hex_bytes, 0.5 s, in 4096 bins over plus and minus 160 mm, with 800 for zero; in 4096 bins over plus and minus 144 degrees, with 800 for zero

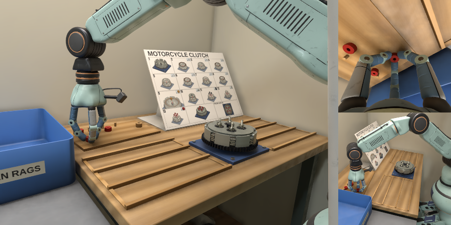R -212 236 638, 0 100 -1, -53 -1 -85, 16, tips 0 -16 146, 14 8 146, -14 8 146. Base. Camera 258, 1 24 97, 100 -4 0

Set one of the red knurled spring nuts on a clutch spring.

89C7A175B8088007F9FDA8007FA810800800800800800800800800800
